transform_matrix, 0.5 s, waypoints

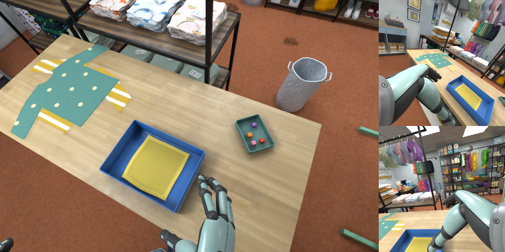R 378 -383 335, 69 27 -67, 54 -81 23, 96, tips 15 -12 123, 21 106 124, 4 106 125, -13 107 122. L 377 -25 275, 21 -72 -66, -95 -32 5, 96, tips 15 12 123, 21 -106 124, 4 -106 125, -13 -107 122. Camera 333 -405 720, 46 -8 -89, -30 -95 -7
right matrix: 0.482 0.541 0.689 0.378 0.524 -0.808 0.268 -0.383 0.702 0.232 -0.673 0.335; gripper: 0.096; thumb: 0.015 -0.012 0.123; index: 0.021 0.106 0.124; middle: 0.004 0.106 0.125; ring: -0.013 0.107 0.122
left matrix: 0.245 -0.946 0.211 0.377 -0.614 -0.320 -0.721 -0.025 0.750 0.047 -0.659 0.275; gripper: 0.096; thumb: 0.015 0.012 0.123; index: 0.021 -0.106 0.124; middle: 0.004 -0.106 0.125; ring: -0.013 -0.107 0.122

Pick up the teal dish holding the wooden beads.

right matrix: 0.482 0.542 0.689 0.378 0.526 -0.808 0.267 -0.383 0.701 0.233 -0.674 0.307
left matrix: 0.245 -0.946 0.211 0.376 -0.614 -0.319 -0.722 -0.025 0.750 0.047 -0.659 0.247
